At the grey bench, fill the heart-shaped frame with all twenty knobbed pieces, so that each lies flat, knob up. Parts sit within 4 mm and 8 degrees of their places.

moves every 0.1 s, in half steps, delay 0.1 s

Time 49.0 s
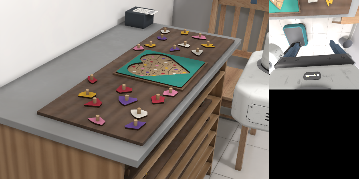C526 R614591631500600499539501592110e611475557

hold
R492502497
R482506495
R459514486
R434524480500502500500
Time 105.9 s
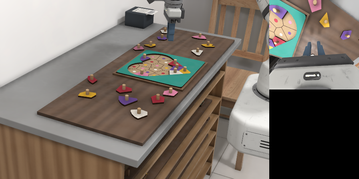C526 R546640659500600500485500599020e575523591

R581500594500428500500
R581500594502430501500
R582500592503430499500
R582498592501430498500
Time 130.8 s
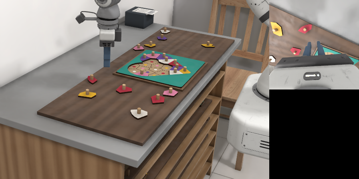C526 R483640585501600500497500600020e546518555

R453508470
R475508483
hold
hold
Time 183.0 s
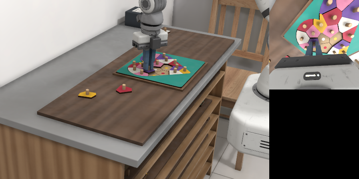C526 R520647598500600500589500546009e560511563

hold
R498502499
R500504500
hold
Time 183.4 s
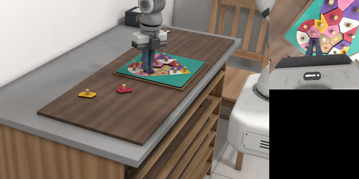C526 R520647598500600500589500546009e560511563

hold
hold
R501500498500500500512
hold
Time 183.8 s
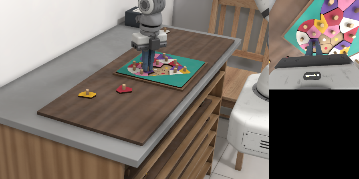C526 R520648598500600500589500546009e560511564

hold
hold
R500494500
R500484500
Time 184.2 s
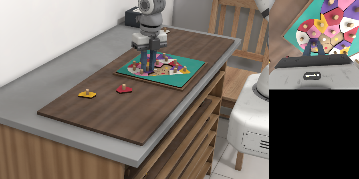C526 R520648598500600500589500546021e560511564

R501470503500502500500
R500462510500506500500
R502466526500520500500
R505482547500538500500
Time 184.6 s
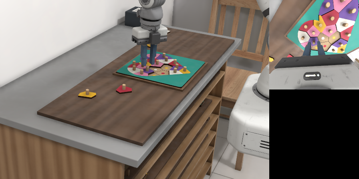C526 R520642599500600500590500543021e562509562

R507494575500560500500
R508498599500580500500
R509498615500592500500
R511500623500598500500
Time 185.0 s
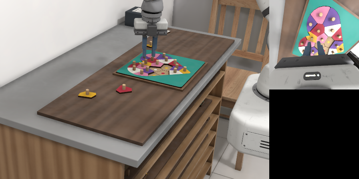C526 R521640615500600500600500500021e564511568

R510500625500602500500
R511500626502602501500
R511498623502602501500
R511498623502602501500
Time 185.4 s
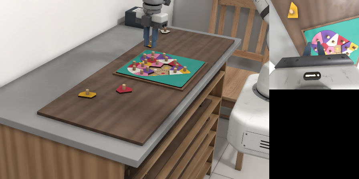C526 R523640640501600500577499436021e565520580

R509500615500594500500
R509506600502582501500
R507508575502562501500
R504508551502542501500
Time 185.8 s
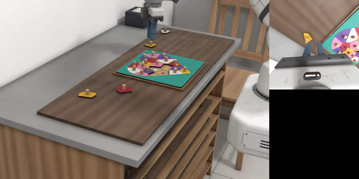C526 R525641661500600500525500403021e566531592

R501506527500524500500
R500504510
hold
hold
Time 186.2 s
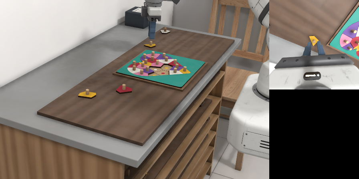C526 R526642667500600499510499401021e566537596

R500500500
hold
R499506502
R501518503
R501530503
R502536501
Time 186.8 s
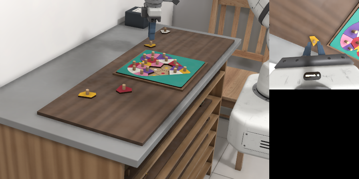C526 R526644667500600500510500401021e566538597

R500530500500500500488
hold
R500506500
hold
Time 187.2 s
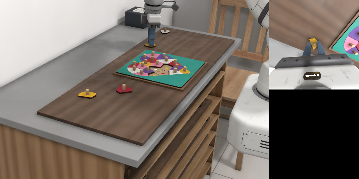C526 R526649667501600499510499401018e565541598

hold
hold
R501490498
R501476498
R499458497502498501500
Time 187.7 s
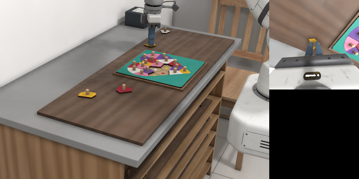C526 R526649667501600499510499401010e565541598

R500450493500492500500
R500458478500474500500
R500476461500454500500
R500490440500432500500
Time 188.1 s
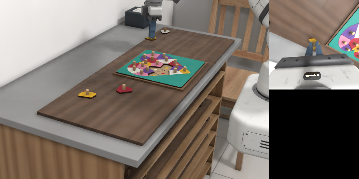C526 R526641665500600500518500402010e566535595

R498496424501412498500
R501500413501398498500
R502500407498392499500
R504500406498390499500
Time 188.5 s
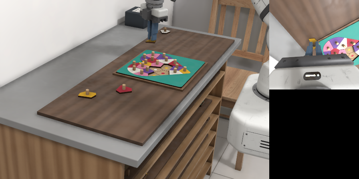C526 R526640651500600501568500426010e566525587

R501500406498390499500
R499500405500390500500
R501500406500390500500
R502500405498390499500
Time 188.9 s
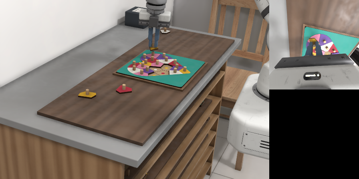C526 R526640632500600500600500493010e567516578

R502500405499390497500
R501500406498390499500
R501498406500390500500
R501500409500392500500
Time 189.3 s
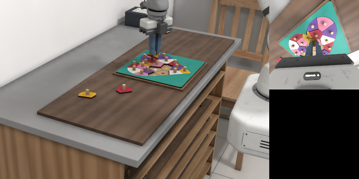C526 R526640613501600500577499564010e567510568

R501500413500398500500
R501504428498416499500
R500508447498434499500
R501520467498460499500
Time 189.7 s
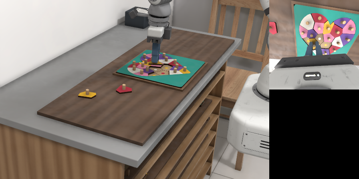C526 R526640597500600500519500598010e567505560

R500526483500478500500
R502526494
R500518500
R500510500
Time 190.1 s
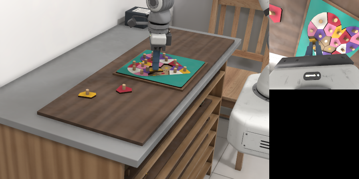C526 R526644592500600500499500600010e564506559

hold
hold
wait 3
R501504498
R501508498
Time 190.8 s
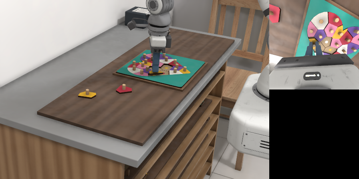C526 R526646592500600500499500600010e563507560

R501510498
R498506499
R495502497
R494500498
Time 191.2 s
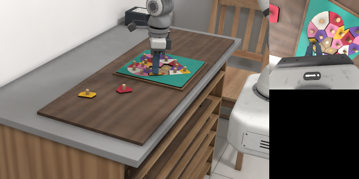C526 R526647592500600500499500600010e563508561

R497500498
R498502499
R500502500
R500502500
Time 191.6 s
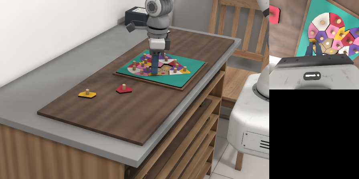C526 R525647591500600500499500600010e562508560

hold
hold
R500500500500500500511
hold
hold
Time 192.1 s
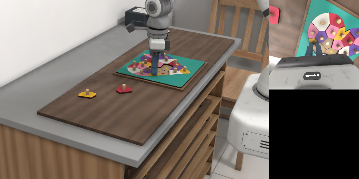C526 R525648591500600500499500600010e562508561

hold
hold
hold
R500494500
R500484500
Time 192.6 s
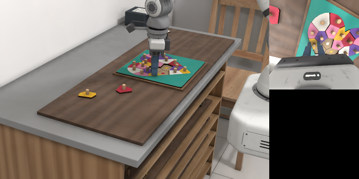C526 R525648591500600500499500600021e562508561

R501470503500502500500
R503462509500504500500
R505466528501510503500
R507480553499518504500
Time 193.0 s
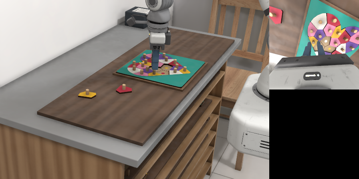C526 R526642592500600500501500600021e565506559

R510494584499528504500
R514500611501538506500
R518500631503544509500
R519498639503548509500
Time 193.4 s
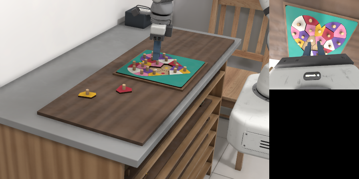C526 R528640610496600501522500597021e568507565

R520498642503548509500
R519500643504550508500
R522500643507550507500
R520498644507548507500
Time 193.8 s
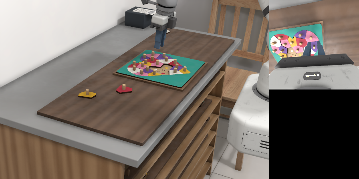C526 R532640639491599505553500585021e572514578

R520498644507548507500
R520498644509548508500
R522500643510548507500
R522498643509548504500
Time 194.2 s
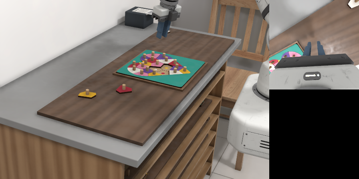C526 R536640667489599513578500562021e574524591

R520498644509550504500
R520498644509550504500
R521500633509546504500
R518504616511538502500
